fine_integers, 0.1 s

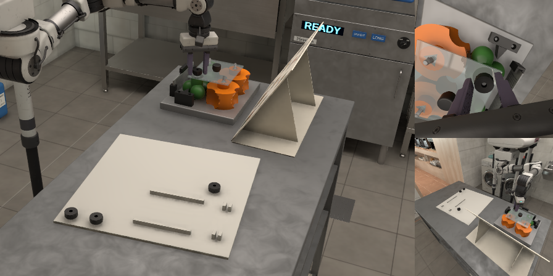R 623 381 1002, 0 0 -100, -82 -58 0, 37. Base. Camera 1216 -1181 1760, -28 81 -52, 93 36 5
62326,38057,100173,-27882,14409,63,3729,0,0,0

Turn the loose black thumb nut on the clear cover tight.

62329,38058,100173,-30518,7372,73,3729,6,-1,-1
